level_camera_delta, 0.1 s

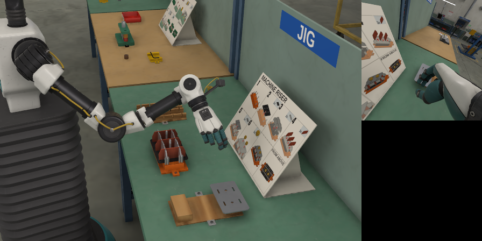R 143 817 1266, 32 95 0, 28 -9 -96, 13, tips 15 33 124, 23 61 125, 6 61 125, -10 41 66, -22 39 59. Base. Camera 960, 0 50 87, 100 -1 0

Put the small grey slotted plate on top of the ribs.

R500500500500500500506t500495502i501507502m500503501r500499501l500500500 B500500500
